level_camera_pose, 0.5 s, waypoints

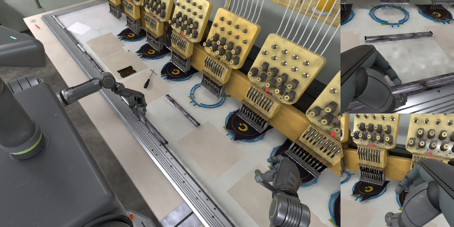R 337 719 365, -16 81 56, 77 -26 59, 27, tips 18 24 148, 18 87 149, 7 52 89, -12 48 79, -26 46 71. L -161 916 781, 25 79 -56, -78 -18 -60, 8, tips 18 -37 148, 18 -73 150, 8 -53 77, -12 -50 68, -26 -49 62. Camera 975, 0 76 65, 100 0 0
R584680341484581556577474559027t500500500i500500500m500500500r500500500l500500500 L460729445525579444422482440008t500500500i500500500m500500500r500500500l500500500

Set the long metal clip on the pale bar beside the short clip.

Rt500501500 L463731449525579445422482440000t501492498i501507498l501501500
